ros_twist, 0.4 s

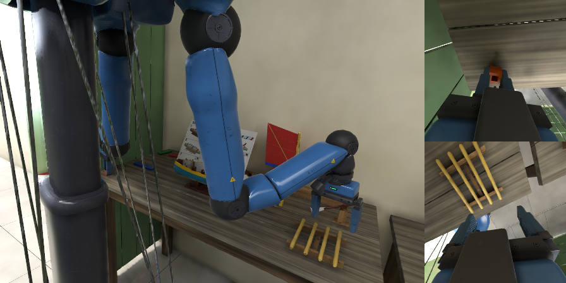R 433 -398 162, 13 -7 -99, 0 -100 7, 94. L 182 596 21, -1 0 -100, 1 -100 0, 25. Base. Camera -257 -584 529, 68 69 -26, 72 -69 7

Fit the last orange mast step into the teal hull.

right_twist: {linear: {x: 0.000, y: 0.000, z: 0.000}, angular: {x: 0.00, y: 0.00, z: 0.00}}
right_gripper: {position: 0.094}
left_twist: {linear: {x: 0.012, y: -0.014, z: 0.104}, angular: {x: 0.00, y: 0.00, z: 0.03}}
left_gripper: {position: 0.000}
cmd_vel: {linear: {x: 0.000, y: 0.000}, angular: {z: 0.000}}
